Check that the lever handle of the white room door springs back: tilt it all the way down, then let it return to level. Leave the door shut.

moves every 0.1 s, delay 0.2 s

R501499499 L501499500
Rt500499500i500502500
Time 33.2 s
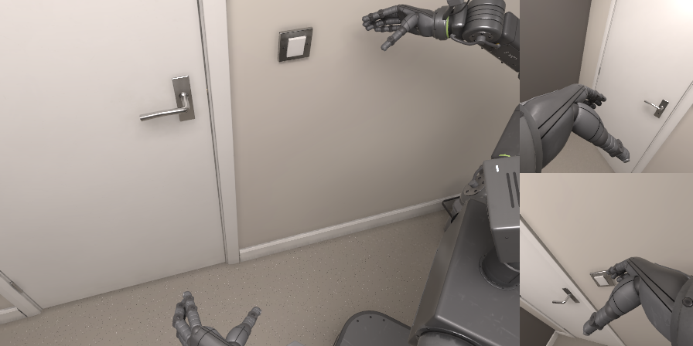C552 R567630446412543478477502597081t513490603i518589604m503590605r489590602l476588586e671657435 L492645304504551586598514487081t513510603i518411604m503411605r489410602l476412586e538683219

Rt500493497i500508496m500505498r500502499
R501500500t499487493i500514492m500512493r500508496l500504497 L501500499
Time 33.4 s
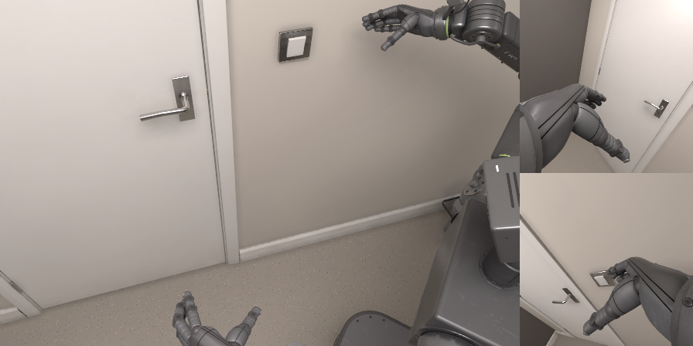C552 R567630446412543478477502597081t512489603i518589604m503590605r489590602l476588586e671657435 L492645304504551586598514487081t513510603i518411604m503411605r489410602l476412586e538683219

Rt500483488i500519487m500517488r500515490l499509493
Rt499486489r500516489l498515486
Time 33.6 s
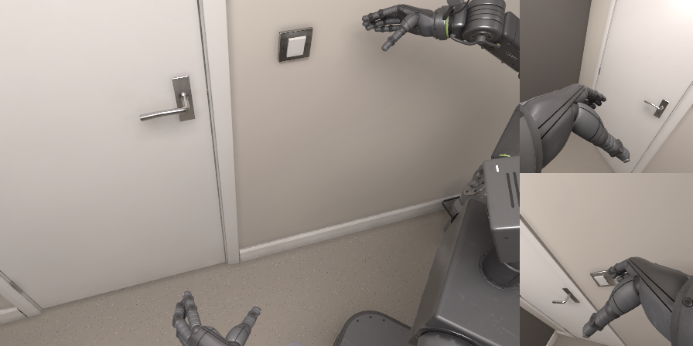C552 R567630446412543478477502597081t512483601i518594602m503595603r489593601l476588585e671657435 L492645304504551586598514487081t513510603i518411604m503411605r489410602l476412586e538683219

Ri500510491m500510492r500510492l498513488
Rt501496496i500504496r500508494
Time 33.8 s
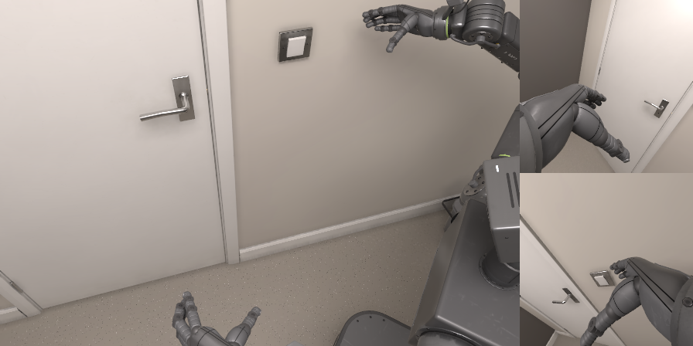C552 R567630446412543478477502597081t512473593i518606594m503605595r489603594l476595581e671657435 L492645304504551586598514487081t513510603i518411604m503411605r489410602l476412586e538683219

hold
Rt501499499l499503496
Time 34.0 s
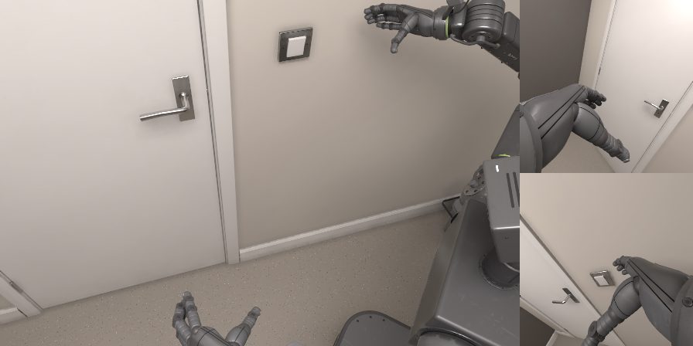C552 R567630446412543478477502597081t512470590i518610590m503610592r489608590l475601575e671657435 L492645304504551586598514487081t513510603i518411604m503411605r489410602l476412586e538683219

R501504498502499501500l499503496
R500510496504497503500
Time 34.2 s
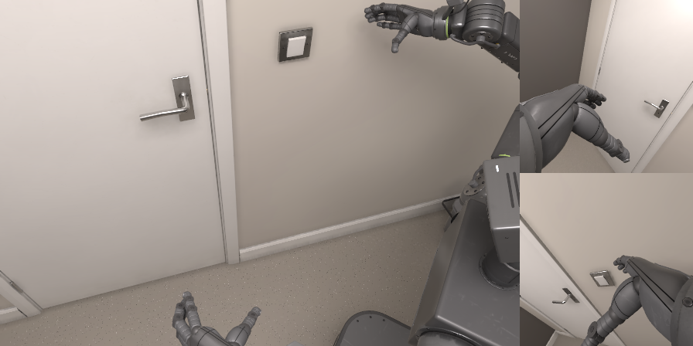C552 R567630446412543478477502597081t513469589i518610590m503610591r489611588l475602574e671657435 L492645304504551586598514487081t513510603i518411604m503411605r489410602l476412586e538683219

R496522494509494504500l499503496
R491533490513491505500
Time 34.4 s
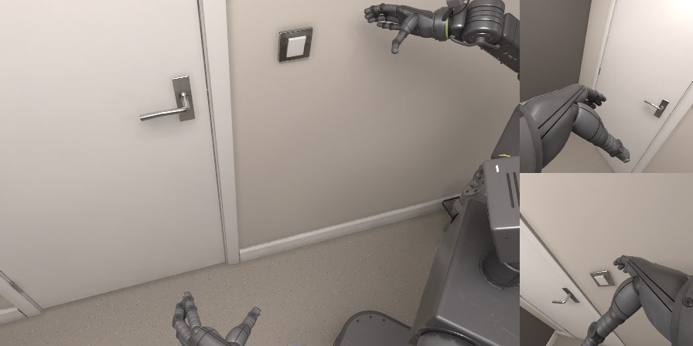C552 R567632445412543478476500597081t513469589i518610590m503610591r489611588l475602573e671660437 L492645304504551586598514487081t513510603i518411604m503411605r489410602l476412586e538683219

R482542487517489505500e450587538
R474547485519489504500e450582527
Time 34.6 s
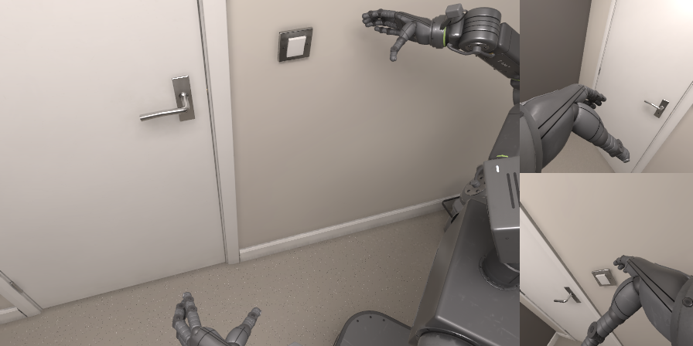C552 R566637444412542477471492596081t513469589i518610590m503610591r489611588l475603573e668670442 L493645304504551586598514487081t513510603i518411604m503411605r489410602l476412586e538683219

R466549485520492501500e470553512
R461548486520495499500e495516502
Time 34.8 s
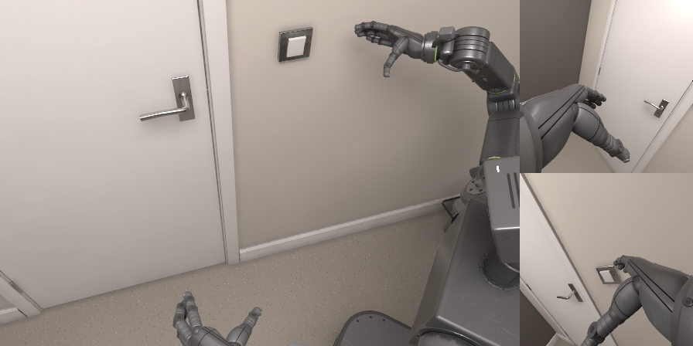C552 R561645441413542475465480591081t513469589i518610590m503610591r489611588l475603572e657687448 L493645305504551586598514487081t513510603i518411604m503411605r489410602l476412586e538683219

R461542487519497497500e494497502
R462536490516499495500e476504507
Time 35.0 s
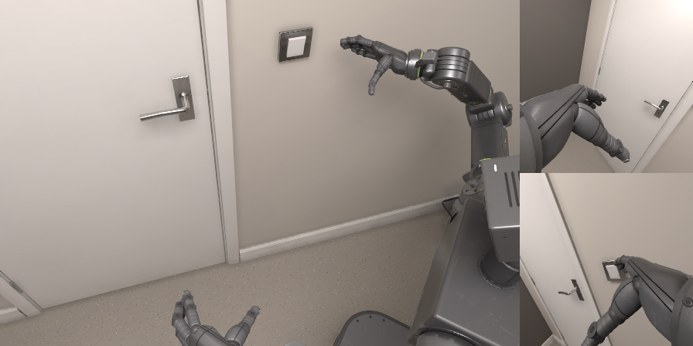C552 R554654439413545478462469587081t513469589i518610590m503610591r489611588l474603572e655692449 L492645304504551586598514487081t513510603i518411604m503411605r489410602l476412586e538683219

R464529493514500494500e458515509
R458527493515502492500
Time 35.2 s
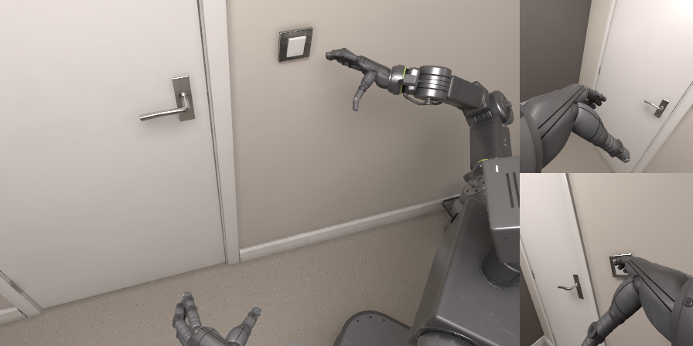C552 R547661437415549482460461583081t513469589i518610590m503610591r489611588l474603572e652691450 L493645304504551586598514487081t513510603i518411604m503411605r489410602l476412586e538683219

R451527492517504491500e432522506
R446526491518505489500e432509503
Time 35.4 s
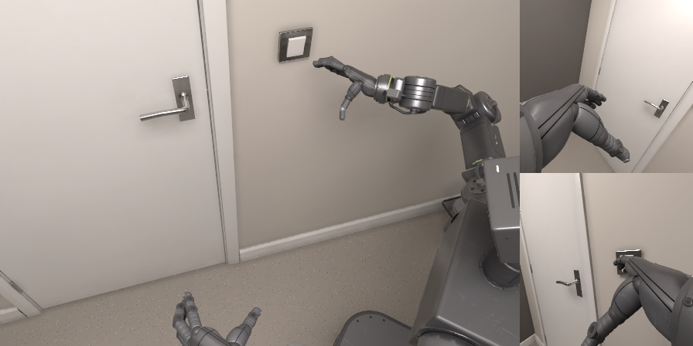C552 R540667437417554487459455579081t513469589i518610590m503610591r489611588l474604572e643696451 L492645304504551586598514487081t513510603i518411604m503411605r489410602l476412586e538683219

R443524491519507489500e436495500
R444521491519507488500e439485497
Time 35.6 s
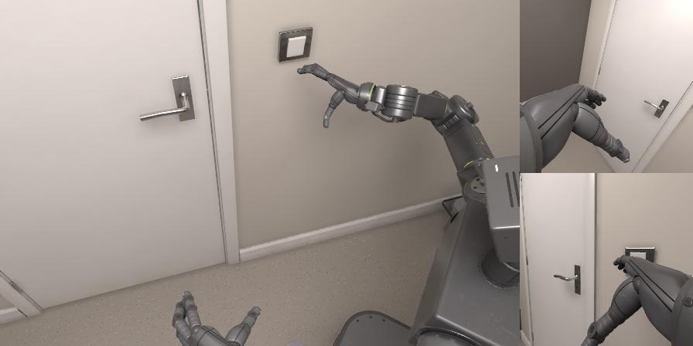C552 R530672435420560496458449575081t513469589i518610590m503610591r489611588l474604572e630699452 L492645304504551586598514487081t513510603i518411604m503411605r489410602l476412586e538683219

R444519493519508488500e440480493
R445517495519508489500e443475489
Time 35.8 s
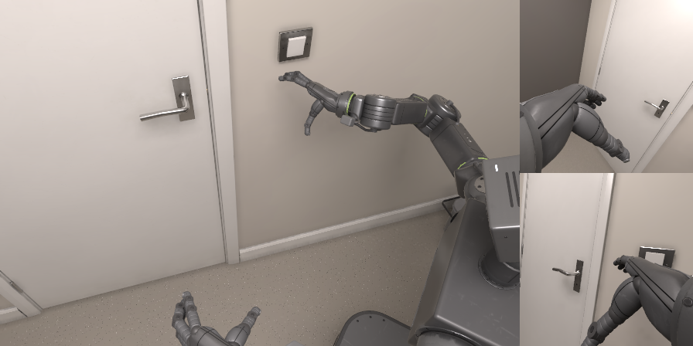C552 R520676434425566507457444571081t513469589i518610590m503610591r489611588l474604572e619697452 L492645304504551586598514487081t513510603i518411604m503411605r489410602l476412586e538683219

R444515496519508489500e449464488
R445513496520507490500e452448483
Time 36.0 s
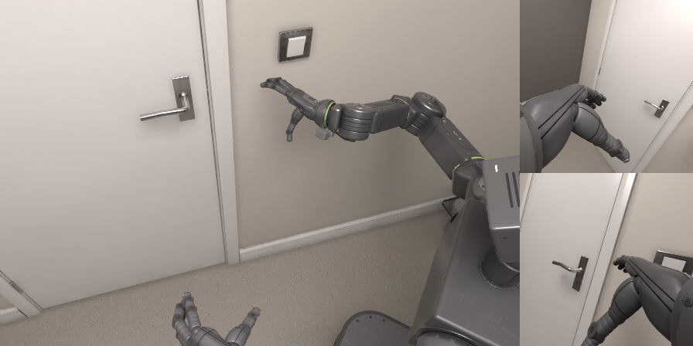C552 R509680433431570519456439566081t513469589i518610590m503610591r489611588l474604572e608693450 L492645304504551586598514487081t513510603i518411604m503411605r489410602l476412586e538683219

R446511498520506490500e453444477
R447509500521505491500e455448471
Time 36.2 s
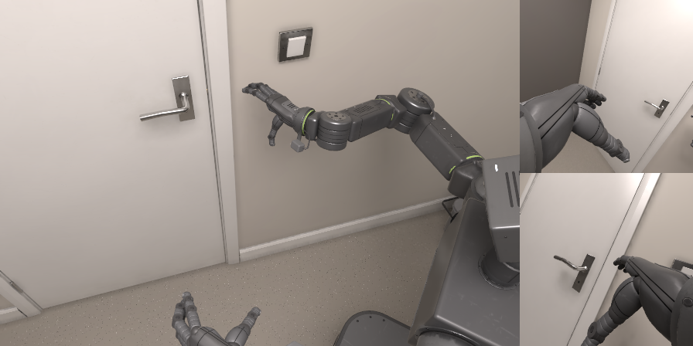C552 R499683432436571530454434560081t513469589i518610590m503610591r489611588l474604571e599684447 L492645304504551586598514487081t513510603i518411604m503411605r489410602l476412586e538684219

R447508502521504492500e453458464
R446508503521503492500e454467459
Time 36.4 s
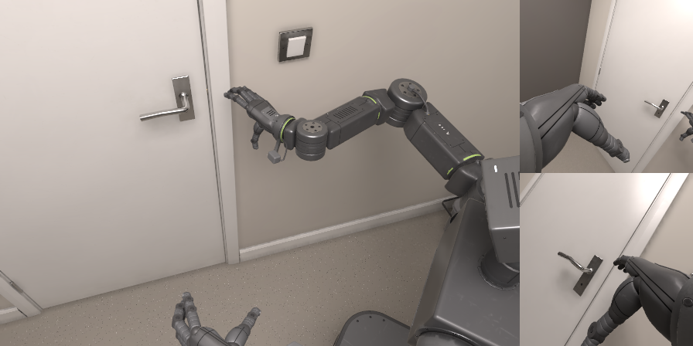C552 R489685432442570541452429552081t513469589i518610590m503610591r489611588l474604571e591675442 L492645304504551586598514487081t513510603i518411604m503411605r489410602l476412586e538683219

R443507504520501493500e453480455
R444506506518500494500l500501498e456492454
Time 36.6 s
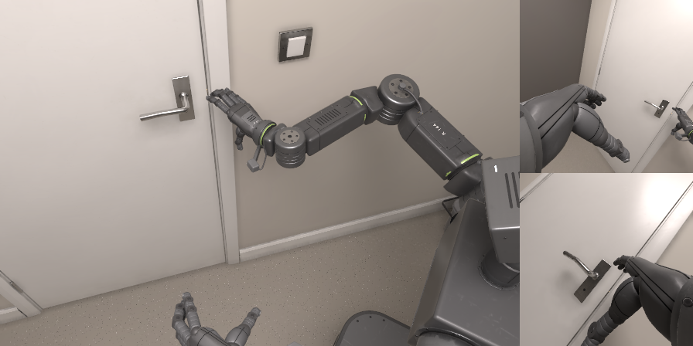C552 R479686432446567552449425543081t513469589i518610590m503610591r489611588l474604571e583668435 L492645304504551586598514487081t513510603i518411604m503411605r489410602l476412586e538683219

R446506508514499496500e459505455
R452507509509499498500e464516458
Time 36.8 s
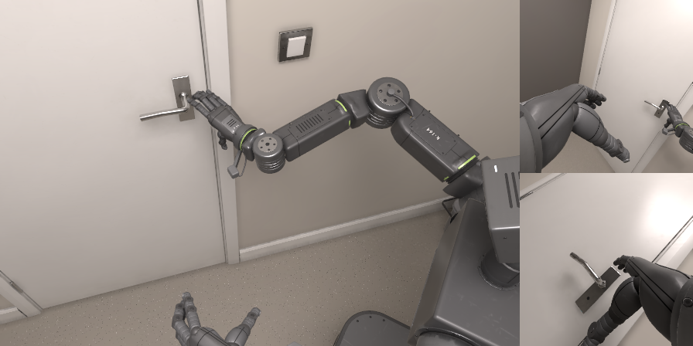C552 R469687433449562560446423533081t513469589i518610590m503610591r489611588l474604571e574666427 L492645304504551586598514487081t513510603i518411604m503411605r489410602l476412586e538683219

R457508509505499499500e467523458
R466511509502499500500
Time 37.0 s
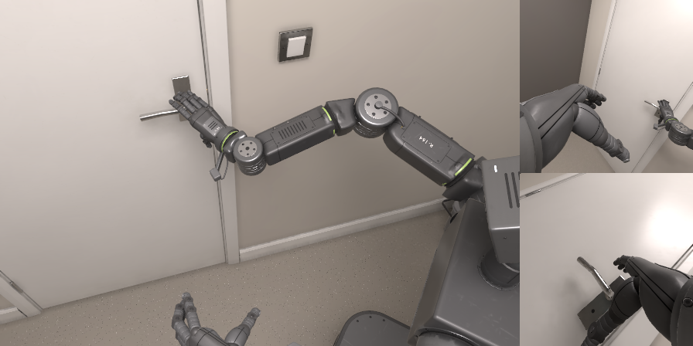C552 R459688434450558564444422527081t513469589i518610590m503610591r489611588l475604572e568668419 L492645304504551586598514487081t513510603i518411604m503411605r489410602l476412586e538683219

R474514508
R484517506
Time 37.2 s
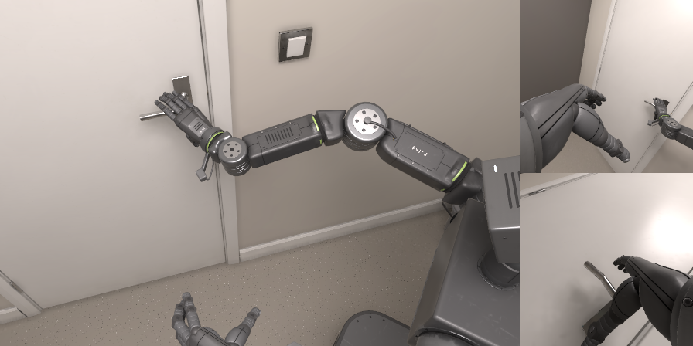C552 R452690436450557566443422525081t513469589i518610590m503610591r489611588l475604572e562672412 L492645304504551586598514487081t513510603i518411604m503411605r489410602l476412586e538683219

R493520504499500499500
R501521504501500495500
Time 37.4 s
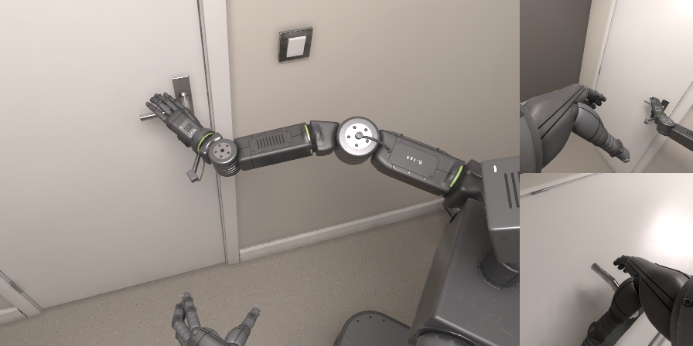C552 R448692436450557565443422524081t513469589i518610590m503610591r489611588l475604572e559676406 L492645304504551586598514487081t513510603i518411604m503411605r489410602l476412586e538683219

R506520504503500489500
R511519505504500483500
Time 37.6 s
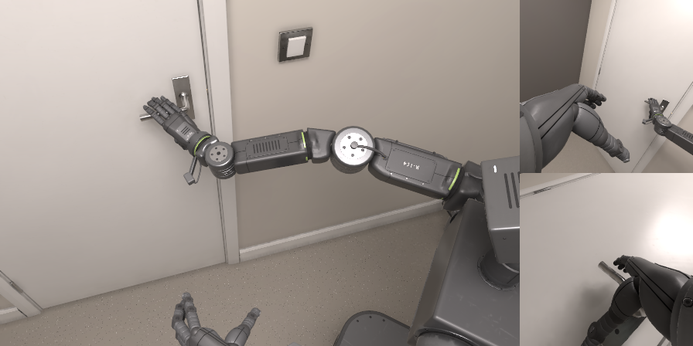C552 R447696437451558566441423524081t513469589i518610590m503610591r489611588l475604572e558679405 L492645304504551586598514487081t513510603i518411604m503411605r489410602l476412586e538683219

R514520506505500479500
R517521508506500478500i501494504
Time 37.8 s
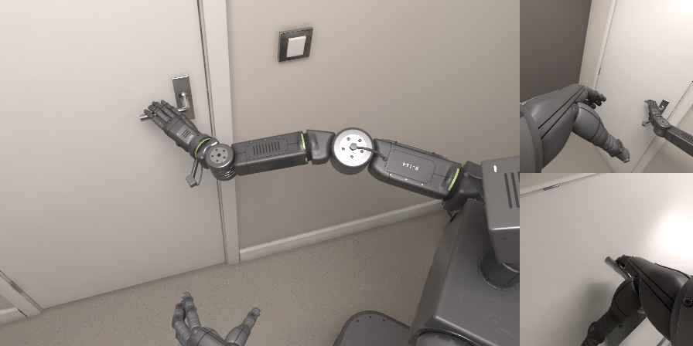C552 R449699437457560567434428522081t513469589i517615586m503610591r489611588l475604571e559679406 L492645304504551586598514487081t513510603i518411604m503411605r489410602l476412586e538683219

R519520510506500477500i501492506
R521518510505501478500i501490507
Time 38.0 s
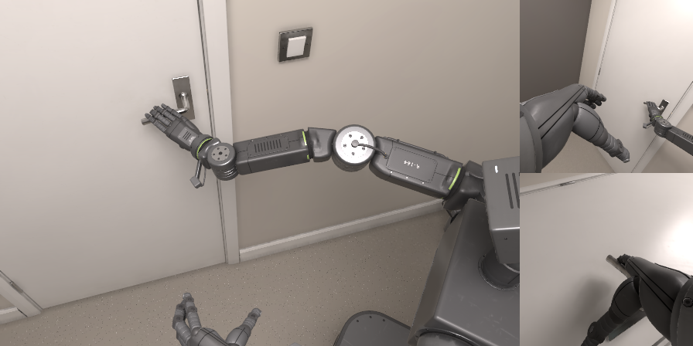C552 R451703438465562570425436519081t513469589i518617584m503610591r489611588l474604571e560678408 L492645304504551586598514487081t513510603i518411604m503411605r489410602l476412586e538683219

R521515511504501480500i500489508l500501499
R520512510503501484500i499489508
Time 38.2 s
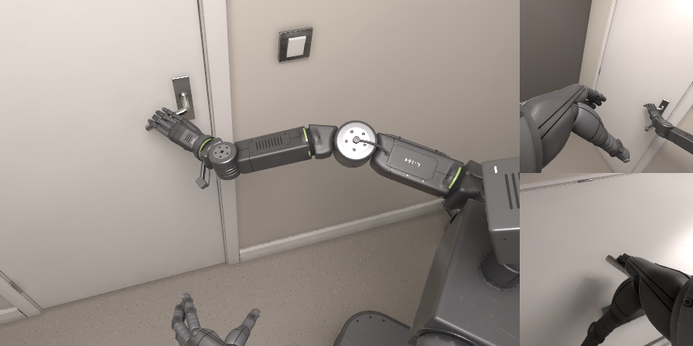C552 R454705439473563573417447516081t513469589i519615585m503610591r489611588l474606568e561676410 L492645304504551586598514487081t513510603i518411604m503411605r489410602l476412586e538683219

R518509510502500487500i499489508
R515506510501501492500i499488509r500499500l501498503
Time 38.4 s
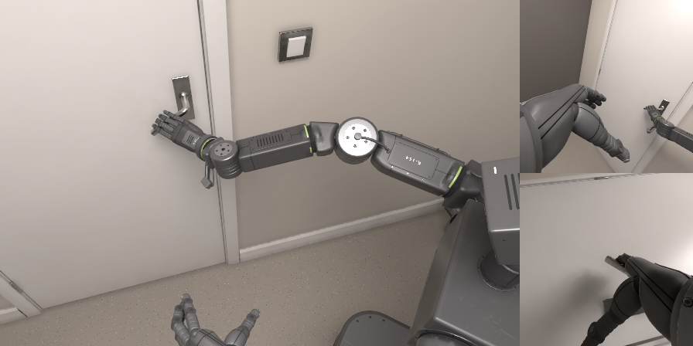C552 R457707440481563575411456514081t513469589i519614586m503610591r489612587l473608566e561675411 L492646304504551586598514487081t513510603i518411604m503411605r489410602l476412586e538683219

R511504509i498488509l501497505
R509505508i498485510
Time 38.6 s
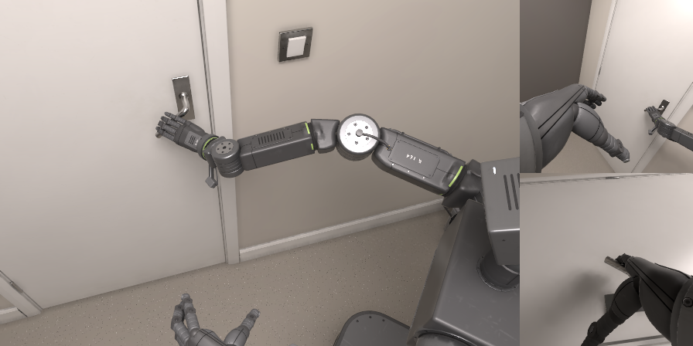C552 R459707441485563576408462513081t513469589i519615585m503611591r489612587l473608565e562674412 L492646304504551586598513487081t513510603i518411604m503411605r489410602l476412586e538683219

Ri498483511l501496506
Ri498482512r501498502l501495506
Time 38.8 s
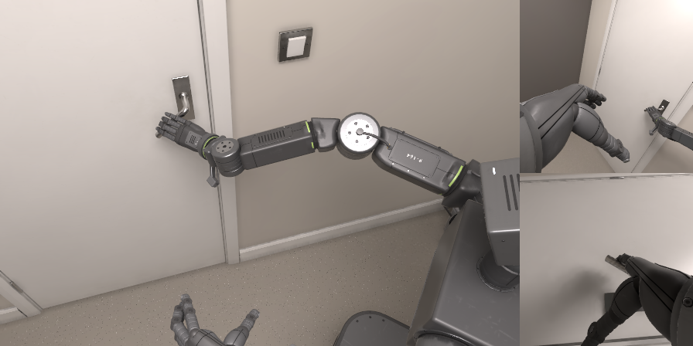C552 R459707441486562577408463513081t513469589i519616585m503611591r489612587l473608565e562673412 L492646304504551586598513487081t513510603i518411604m503411605r489410602l476412586e538683219

Ri498480513l501495507
R505504507497501504500i497479513
R499503506495501509500i497478514l501495506
R492500504494501515500i497477514r500497502
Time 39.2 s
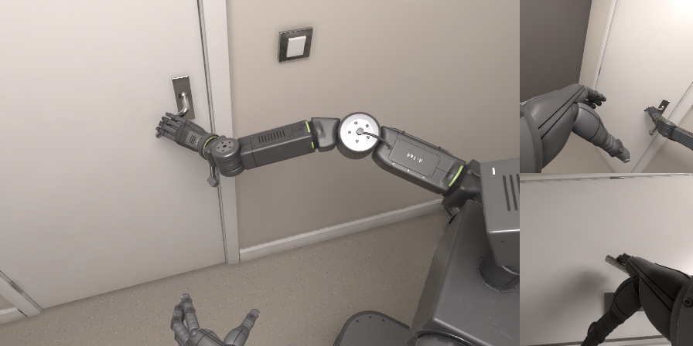C552 R459707441485562577408463513081t513469589i519616585m503611591r489612587l474607567e562673412 L492646304504551586598514487081t513510603i518411604m503411605r489410602l476412586e538683219

R488496503492501519500i497478512l501495506
R485491502492501521500r500501500l500496505
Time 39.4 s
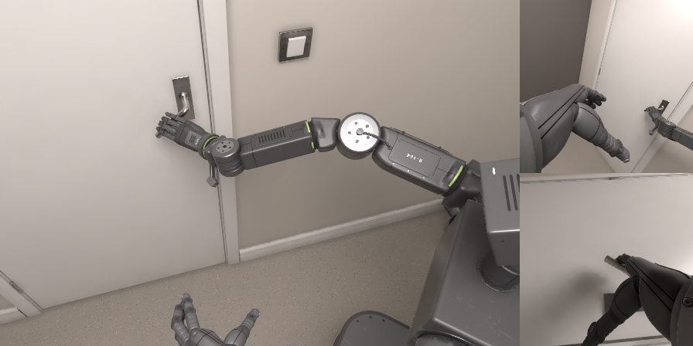C552 R458707441482563576410458513081t513469589i519612589m503611591r490611588l474605570e562675411 L492645304504551586598514487081t513510603i518411604m503411605r489410602l476412586e538683219

R484489501492501522500i497486506r500502499
R485486500492501522500i497491504
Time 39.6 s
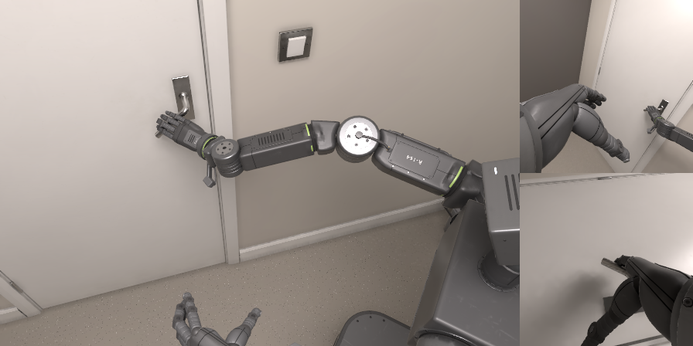C552 R455706441475563573415449515081t513469589i519604594m503611591r490609589l475602573e561676410 L493645304504551586598514487081t513510603i518411604m503411605r489410602l476412586e538683219

R487486500492501521500i498494503l499500500
R490486500494501518500i498497502l499504495
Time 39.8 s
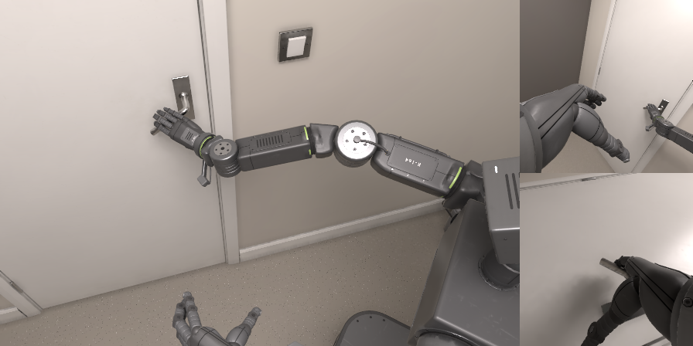C552 R452703440467562571423439518081t513469589i517600595m503611591r490611588l475601575e559678407 L492645304504551586598514487081t513510603i518411604m503411605r489410602l476412586e538683219

R494488500495500515500i500499501l499505494
R497490500496500512500i501501500
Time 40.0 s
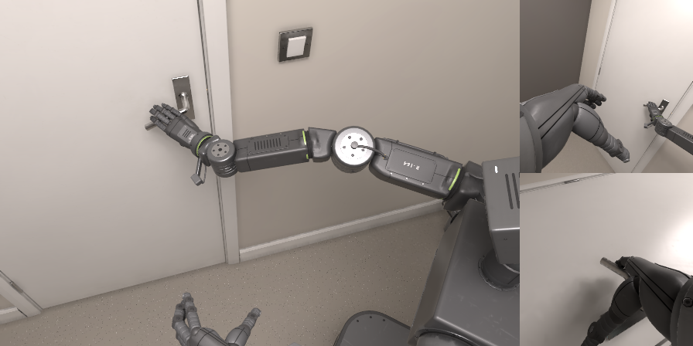C552 R449700440459561568431431521081t513469589i516600595m503611591r490611588l474601575e558680404 L492645304504551586598514487081t513510603i518411604m503411605r489410602l476412586e538683219

R498491501496500510500i502502500l500502498
R501489500i502503499 L502499501
